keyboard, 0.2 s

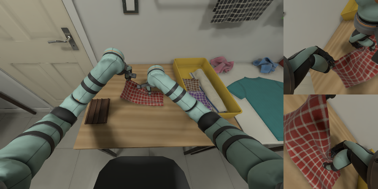R 44 504 387, 2 98 -20, -10 20 97, 28, tips 13 20 104, 18 61 105, 4 61 105. L -72 409 401, -1 100 -3, -22 -4 -97, 0, tips 12 -40 101, 18 -47 105, 4 -46 103. Base. Head 0 46. Camera 550, 0 81 59, 100 0 0

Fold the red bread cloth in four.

R> i1 x7 index 0 -2 0 middle 0 -3 0
